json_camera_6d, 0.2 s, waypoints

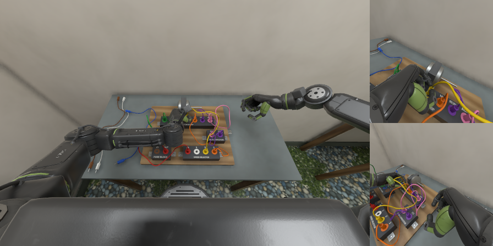R 263 -36 548, -54 65 53, -40 -76 52, 12, tips 17 28 106, 17 66 108, 6 44 74, -10 41 66, -21 39 60. L 13 -39 635, 60 -5 80, 66 59 -46, 2, tips 17 -34 108, 18 -56 109, 6 -45 62, -10 -44 56, -22 -42 51. Base. Head 0 56. Camera 588, 0 -56 -83
{"right": {"position": [0.263, -0.036, 0.548], "rotation": [-0.737, -0.066, -0.672, -0.403, -0.756, 0.515], "gripper": 0.012, "thumb": [0.017, 0.028, 0.106], "index": [0.017, 0.066, 0.108], "middle": [0.006, 0.044, 0.074], "ring": [-0.010, 0.041, 0.066], "little": [-0.021, 0.039, 0.060]}, "left": {"position": [0.013, -0.039, 0.635], "rotation": [0.452, -0.805, -0.384, 0.664, 0.591, -0.458], "gripper": 0.002, "thumb": [0.017, -0.034, 0.108], "index": [0.018, -0.056, 0.109], "middle": [0.006, -0.045, 0.062], "ring": [-0.010, -0.044, 0.056], "little": [-0.022, -0.042, 0.051]}, "base": [0.000, 0.000, 0.000], "head": [0.002, 0.979]}

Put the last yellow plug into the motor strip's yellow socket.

{"right": {"position": [0.263, -0.036, 0.548], "rotation": [-0.737, -0.066, -0.672, -0.403, -0.757, 0.515], "gripper": 0.012, "thumb": [0.017, 0.028, 0.107], "index": [0.017, 0.066, 0.108], "middle": [0.006, 0.044, 0.074], "ring": [-0.010, 0.041, 0.066], "little": [-0.021, 0.039, 0.059]}, "left": {"position": [0.013, -0.037, 0.638], "rotation": [0.454, -0.803, -0.386, 0.662, 0.594, -0.456], "gripper": 0.000, "thumb": [0.019, -0.050, 0.098], "index": [0.022, -0.043, 0.101], "middle": [0.006, -0.045, 0.062], "ring": [-0.010, -0.044, 0.055], "little": [-0.022, -0.042, 0.051]}, "base": [0.000, 0.000, 0.000], "head": [0.002, 0.976]}
